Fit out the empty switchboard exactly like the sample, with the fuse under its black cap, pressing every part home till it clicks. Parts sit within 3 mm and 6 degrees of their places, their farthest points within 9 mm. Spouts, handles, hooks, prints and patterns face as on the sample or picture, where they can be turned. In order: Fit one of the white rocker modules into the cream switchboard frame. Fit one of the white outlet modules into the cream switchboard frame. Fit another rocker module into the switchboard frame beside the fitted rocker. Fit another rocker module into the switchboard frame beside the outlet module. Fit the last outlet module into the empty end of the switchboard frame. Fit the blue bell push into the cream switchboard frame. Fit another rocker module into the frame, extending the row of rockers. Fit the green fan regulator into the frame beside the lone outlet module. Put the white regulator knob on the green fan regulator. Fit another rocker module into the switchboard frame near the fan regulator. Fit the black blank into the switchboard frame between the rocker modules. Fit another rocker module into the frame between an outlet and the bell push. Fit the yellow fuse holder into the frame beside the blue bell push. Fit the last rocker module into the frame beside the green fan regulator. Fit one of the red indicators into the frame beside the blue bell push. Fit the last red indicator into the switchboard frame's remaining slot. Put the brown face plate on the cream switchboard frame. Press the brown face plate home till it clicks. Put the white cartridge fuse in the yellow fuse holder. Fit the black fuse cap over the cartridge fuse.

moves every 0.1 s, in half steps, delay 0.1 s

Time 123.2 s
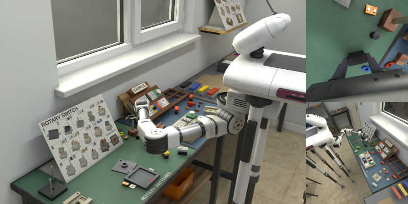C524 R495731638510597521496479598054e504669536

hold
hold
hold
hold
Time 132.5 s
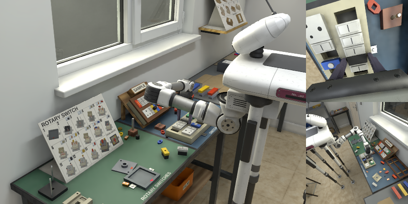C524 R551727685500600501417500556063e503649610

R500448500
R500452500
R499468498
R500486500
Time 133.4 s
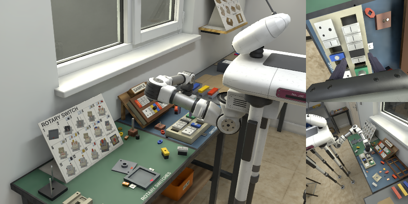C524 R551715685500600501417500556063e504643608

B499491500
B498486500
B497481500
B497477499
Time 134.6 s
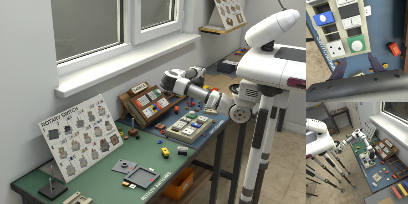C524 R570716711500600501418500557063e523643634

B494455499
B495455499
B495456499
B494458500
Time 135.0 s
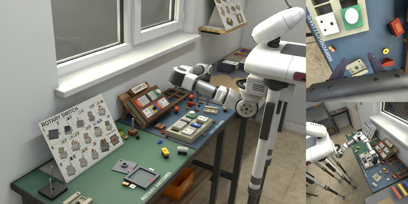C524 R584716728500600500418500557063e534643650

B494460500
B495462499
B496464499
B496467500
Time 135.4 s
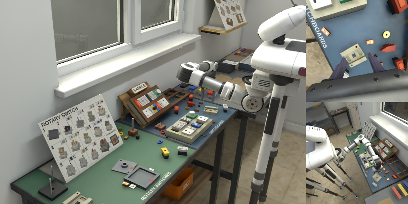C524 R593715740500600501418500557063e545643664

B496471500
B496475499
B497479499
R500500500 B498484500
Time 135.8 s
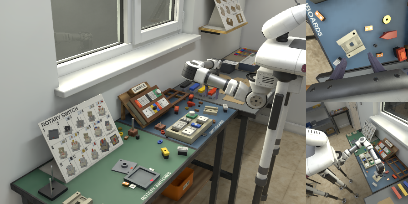C524 R602715751500600500418500557063e553643674

B499489500
B499494500
hold
hold
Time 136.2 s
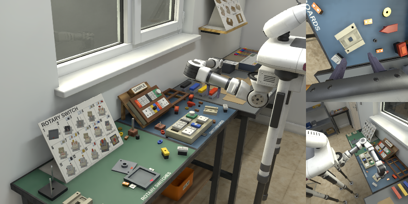C524 R604716755500600500418500557063e556643678

hold
hold
hold
R502500499500504500500
R506502499500508500500
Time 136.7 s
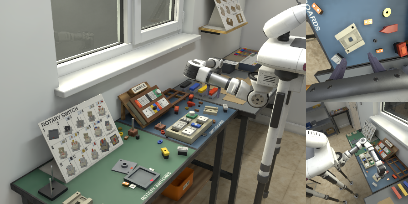C524 R604715755500600501418500557063e556643678

R512504497500514500500
R516506495500522500500
R521508492500528500500
R525508492500534500500
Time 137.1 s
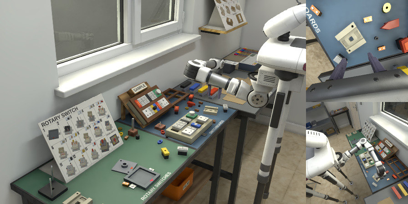C524 R606716754500600501424500565063e556644679

R527510491500536500500
R528510492500538500500
R528510492500538500500
R527510491499538498500
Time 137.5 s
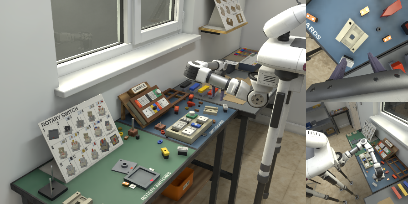C524 R612718752500600501443499582063e557645681

R527510491499538498500
R527510491500538500500
R528510492500536500500
R528510492500536500500
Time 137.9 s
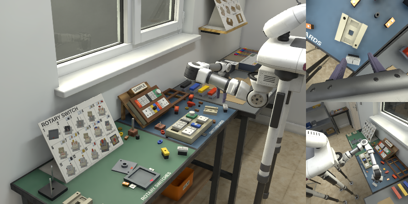C524 R618720750500600500469500595063e557647683

R527510491500536500500
R527508491500536500500
R524508493500532500500
R519506493500526500500
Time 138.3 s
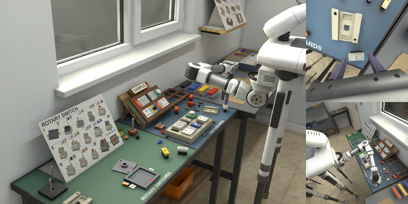C524 R623722748500600501495499600063e558649686

R511504496500518500500
R508502498500510500500
hold
hold
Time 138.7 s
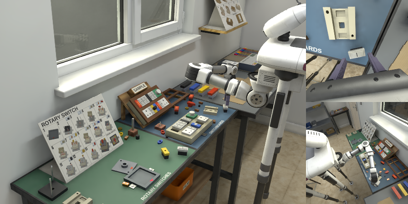C524 R626723747500600501509499600063e559649687

hold
R498510501
R496518500500502500500
R496526500
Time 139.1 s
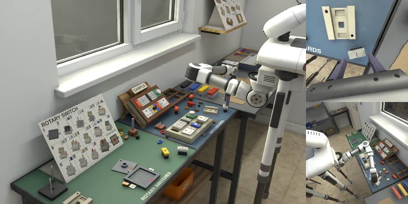C524 R626725747500600501509499600063e559650687

R496530500
R498528501
R500522500
hold
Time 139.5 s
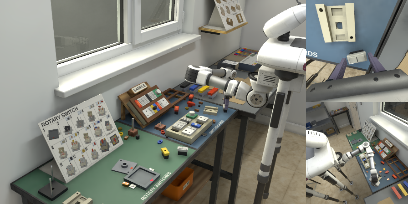C524 R626730747500600500510500599063e559653688

hold
R500500500
R500500500500500500460
R500500500500500500460
R500500500500500500460
hold
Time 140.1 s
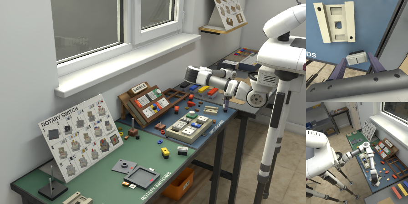C524 R626731747500600501510499599063e559653688

R500500500500500500490
R500500500500500500490
R500494500500500500490
R500484500
R499466498
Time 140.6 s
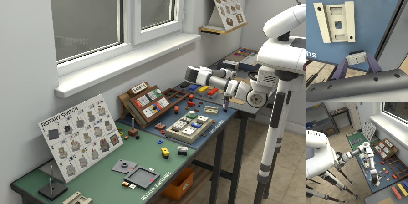C524 R626731747500600500510499599054e559653688

R499444498
R491426489498494501500
R476414472498486501500
R461422454500476500500
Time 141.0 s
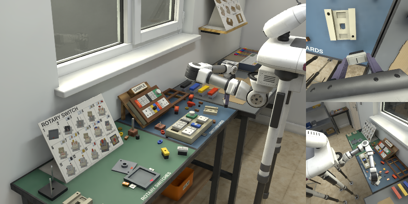C524 R625720747500600500509500600054e559647686

R446442437500468500500
R437468426500462500500
R435486422499462498500
R437498421497462499500
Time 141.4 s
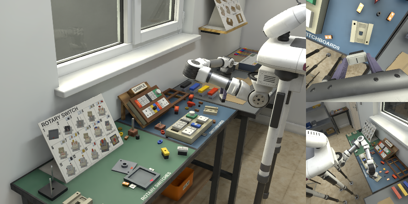C524 R614707734500600501487499599054e553640667

R437500421498460501500
R435500422498460501500
R435500422500462500500
R437500421500462500500e511508379
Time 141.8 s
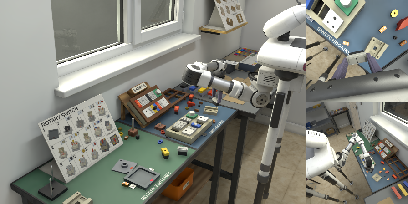C524 R602707720500600500462500593054e551638642

R437500421500460500500
R436502424498462501500
R437504426498462501500
R444508433500466500500
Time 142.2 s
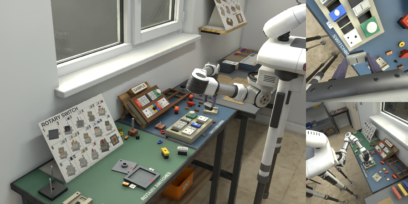C524 R587707702500600501435500576054e555640617

R454514443500472500500
R464522456498478501500
R472532465498484501500
R482534478500490500500
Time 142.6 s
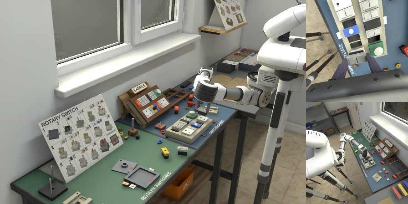C524 R576710690500600500420500560054e561642600

R491530489
R499520498500498500500
R501510502
hold
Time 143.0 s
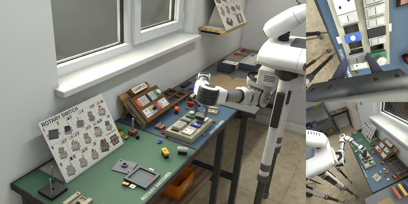C524 R574716687500600500418500557054e562644597

hold
hold
R500504500
R500512500
R500516500
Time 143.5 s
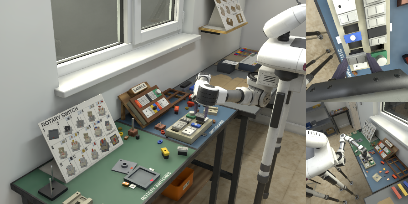C524 R574717687500600500417500556054e562645597

R500518500
R500520500
R500520500
R500520500
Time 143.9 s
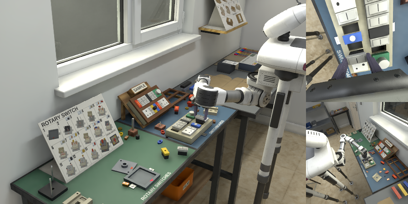C524 R574721687500600500417500556054e562647598

R500520500
R500520500
R500522500
R500522500
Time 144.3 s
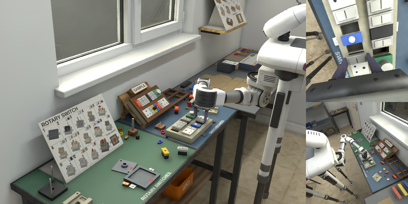C524 R574725687500600500417500557054e561648598

R500524500
R500528500
R500526500
R500528500
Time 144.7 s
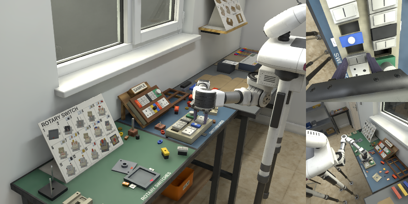C524 R574727687500600500417500556054e560650599

hold
hold
R500514500
R500504500501500497510
R500500500501500497509
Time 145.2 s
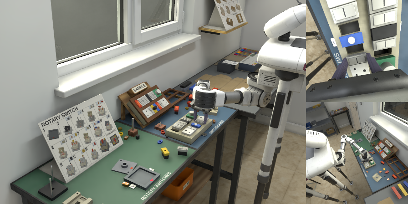C524 R574727687500600500417500556054e560650599

hold
hold
R500500500500500500500
hold
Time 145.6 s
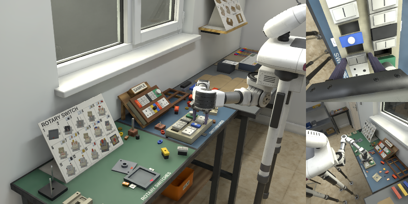C524 R574727687501600501417500556064e561650598

R500498500
R500490500
R499478498
R493458492500502500500
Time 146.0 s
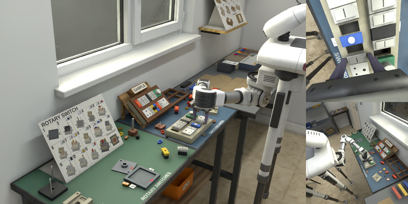C524 R574726687501600501417500557063e561649598

R486442480500504500500
R469442456500512500500
R451454429500518500500e561492424
R439472413499520498500e567510418
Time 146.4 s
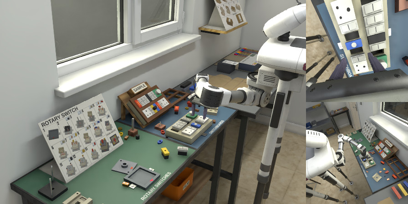C524 R569715680500600501421500561063e566644592

R437488410499522498500
R434498409500524500500
R433500407498524501500
R434500406498522501500
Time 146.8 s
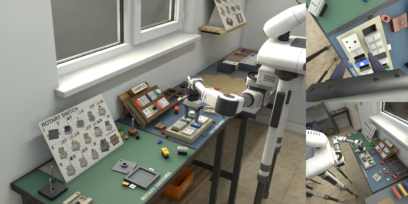C524 R555712661501600501432500573063e580647576

R436500408498522501500
R436502408500524500500
R434502409500524500500
R433500407498524501500
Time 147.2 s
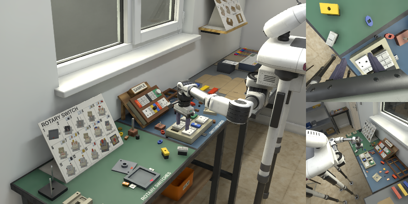C524 R541712642501600501445500584063e591650567

R434500409498524501500
R438504411500522500500
R441510417501520502500
R450516432499518503500
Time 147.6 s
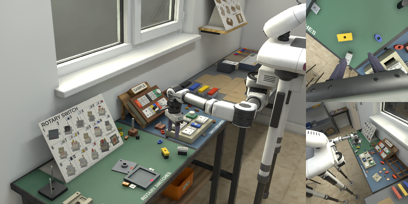C524 R527713623501600501460500591063e596653564

R461522446498514501500
R473532463498510501500
R480540475498506501500
R490536487
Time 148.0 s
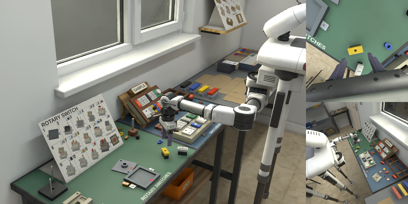C524 R519718613500600500468500595063e596656564

R498526497
R501514502
R501506502
hold
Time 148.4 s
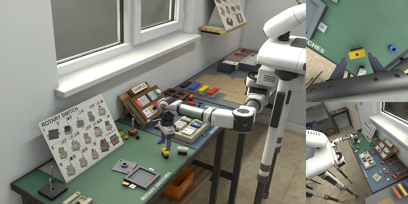C524 R519723612500600500469500595063e596659564

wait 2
R499508498
R497518499501500502500
R497526499
R500528500
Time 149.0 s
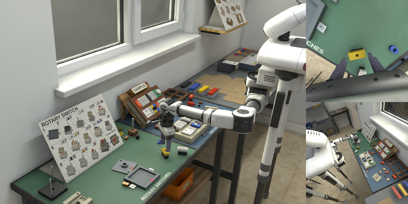C524 R518725612500600500469500595063e596660564

R500526500
R500522500
R500512500
hold
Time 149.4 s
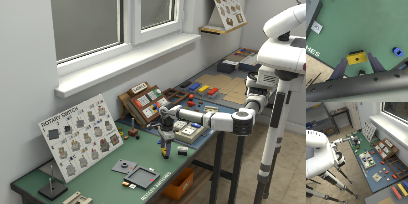C524 R518730612499600500469499595063e596663564

hold
R500500500500500500460
R500500500500500500460
R500500500500500500460
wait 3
R500500500500500500460
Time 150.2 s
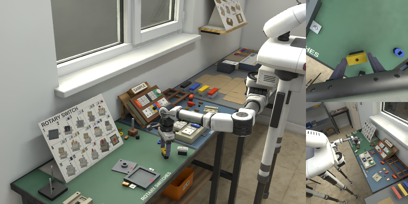C524 R518731612499600500469499595056e596663564

R500500500500500500490
R500494500500500500490
R500486500500500500490
R500468500
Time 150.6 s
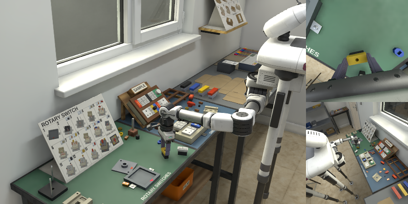C524 R518731612499600500469499595054e596663564

R501448502
R509430511500498500500
R520418525500492500500e505462501
R535424547500484500500e504466502
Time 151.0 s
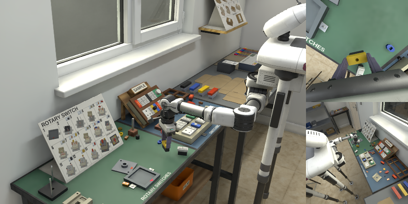C524 R520718613499600500468500595054e597657564

R549444566499478498500
R558466582501474497500
R564486587502474499500
R564496587502472499500
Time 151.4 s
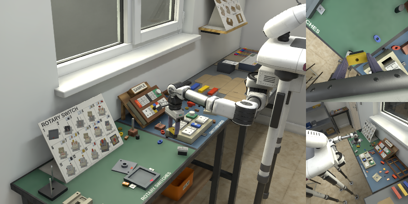C524 R530708628499600500452500588054e597650565

R564500587502472499500
R565502589502472499500
R565502589500472500500
R564502587500472500500
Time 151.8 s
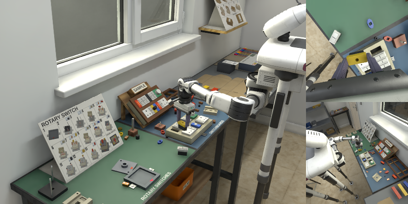C524 R545708646499600500436500577054e593647567

R561504587502472499500
R555506576502474499500
R547512563502478499500
R536520548502484499500
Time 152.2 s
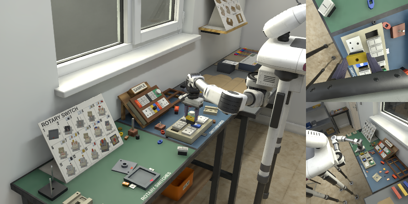C524 R556708661500600500423500564054e583643575

R527528537500488500500
R517532525500492500500
R506528510
R501520502
